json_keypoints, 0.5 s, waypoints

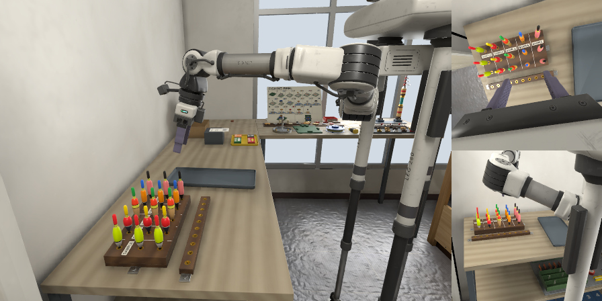R 802 168 241, 28 -1 -96, -5 -100 0, 67. Base. Camera 657 866 457, 2 -95 -32, -100 -2 -2
{"arm": {"points": [768.1, 169.2, 355.9, 804.0, 211.7, 241.0, 799.9, 124.4, 240.6]}, "base": [0.0, 0.0, 0.000]}

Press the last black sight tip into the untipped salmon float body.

{"arm": {"points": [750.5, 201.1, 399.8, 792.9, 249.8, 287.0, 788.3, 150.1, 286.4]}, "base": [0.1, 0.0, 0.000]}
